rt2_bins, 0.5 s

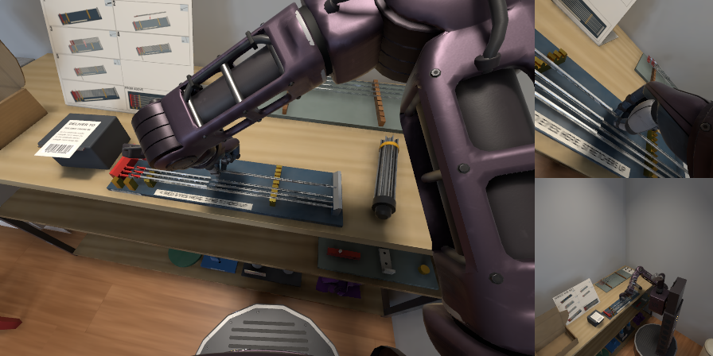R 413 111 805, 2 -2 -100, 99 -17 2, 2, tips 13 31 105, 20 46 106, 5 45 105, -9 34 52, -18 33 47. Base. Head 2 52. Camera 126 2 1147, 62 2 -79, 4 -100 0

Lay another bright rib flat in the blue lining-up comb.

0 129 127 117 138 130 141 255 128 128 128 128 128 128 128 128 128 128 128 128 128 128 128 128 128 128 128 128
